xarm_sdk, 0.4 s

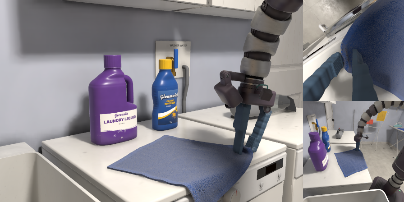R 572 247 864, -6 15 -99, -37 92 16, 26. Camera -272 417 1156, 98 10 -18, 10 -99 -1
arm.set_servo_cartesian([572.0, 246.5, 864.5, 171.0, 0.0, -158.3])
arm.set_gripper_position(191)

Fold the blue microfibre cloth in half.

arm.set_servo_cartesian([572.2, 245.1, 861.6, 165.3, -0.1, -158.4])
arm.set_gripper_position(96)
